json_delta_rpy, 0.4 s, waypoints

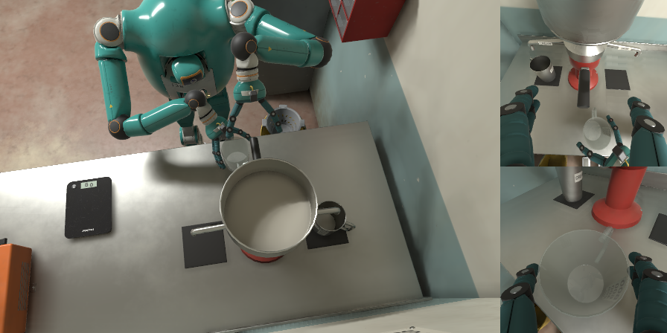R 450 140 101, 60 47 -65, 61 -79 0, 126, tips 0 -75 146, 12 74 147, -12 74 147. L 502 201 353, 69 0 -72, 1 -100 1, 126, tips 0 75 146, 12 -74 147, -12 -74 147. Camera 964 133 1252, -36 4 -93, 15 99 -1

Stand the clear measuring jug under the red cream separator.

{"right": {"position": {"x": 0.1, "y": -0.9, "z": 0.5}, "rotation": {"roll": 0.1, "pitch": 0.0, "yaw": 0.0}, "grip": 0.86, "thumb": {"thumb_x": 0.0, "thumb_y": 12.0, "thumb_z": 0.0}, "index": {"index_x": 0.0, "index_y": -12.0, "index_z": 0.0}, "middle": {"middle_x": 0.0, "middle_y": -12.0, "middle_z": 0.0}}, "left": {"position": {"x": 0.0, "y": -0.1, "z": 0.0}, "thumb": {"thumb_x": 0.0, "thumb_y": -0.4, "thumb_z": 0.3}, "index": {"index_x": 0.0, "index_y": 0.1, "index_z": 0.1}, "middle": {"middle_x": 0.0, "middle_y": -0.2, "middle_z": 0.2}}}
